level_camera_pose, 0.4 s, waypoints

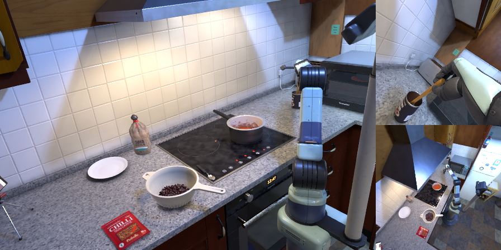R 622 501 1697, 18 79 59, 28 -62 74, 4, tips 16 37 124, 20 56 125, 4 57 125, -12 52 122, -28 54 109. Camera 755, -4 41 91, 99 11 0
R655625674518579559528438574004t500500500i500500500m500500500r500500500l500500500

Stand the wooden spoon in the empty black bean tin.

R655626674518578559528438573000t501511496i500493497m500495498
